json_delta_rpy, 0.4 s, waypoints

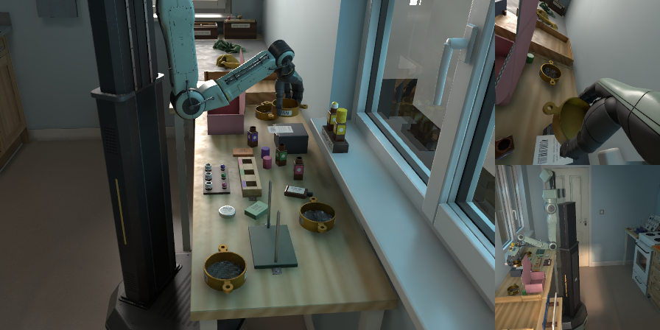R 311 348 153, 0 1 -100, 4 100 1, 99, tips 19 0 149, 27 119 150, 5 117 150, -16 114 146. Base. Camera 781 -1181 770, -33 81 -48, 92 38 2

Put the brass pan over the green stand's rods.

{"arm": {"position": {"x": 48.8, "y": -157.4, "z": 23.6}, "rotation": {"roll": -1.2, "pitch": 0.4, "yaw": -18.2}, "grip": 0.73, "thumb": {"thumb_x": 0.1, "thumb_y": 15.3, "thumb_z": 1.0}, "index": {"index_x": -0.3, "index_y": -8.2, "index_z": 1.8}, "middle": {"middle_x": -0.1, "middle_y": -4.0, "middle_z": 0.2}, "ring": {"ring_x": 0.0, "ring_y": 0.1, "ring_z": 0.0}}}
